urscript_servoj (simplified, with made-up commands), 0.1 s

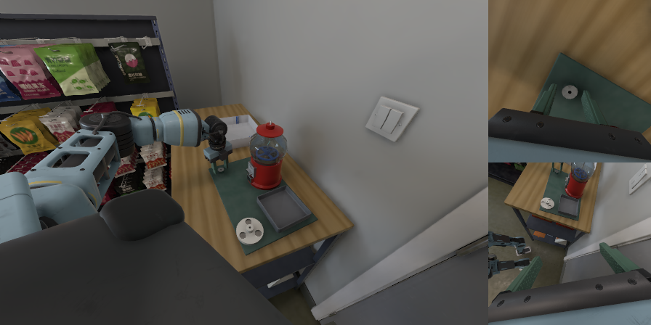R joints 43 131 14 142 -29 42 -50, 310 -193 1215, 38 50 -78, 92 -11 38, 110. L joints 106 64 -99 80 -91 75 96, 518 484 874, 1 0 -100, 98 -18 1, 48. Torso joints 447. Base. Head 39 40. Camera 157 54 1370, 60 48 -64, 63 -78 0
right: servoj([0.7496, 2.2880, 0.2383, 2.4722, -0.5105, 0.7373, -0.8732])
right: rq_move(0)
left: servoj([1.8413, 1.1175, -1.7201, 1.4003, -1.5836, 1.3080, 1.6828])
left: rq_move(144)
set_torso([0.447])
set_base([0.000, 0.000, 0.0000])
set_head([0.6818, 0.6972])

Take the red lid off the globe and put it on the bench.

right: servoj([0.7507, 2.2872, 0.2372, 2.4724, -0.5109, 0.7378, -0.8734])
left: servoj([1.9230, 1.1376, -1.7354, 1.4502, -1.5811, 1.3606, 1.6669])
left: rq_move(123)
set_base([0.000, 0.000, -0.0004])
set_head([0.6798, 0.6973])
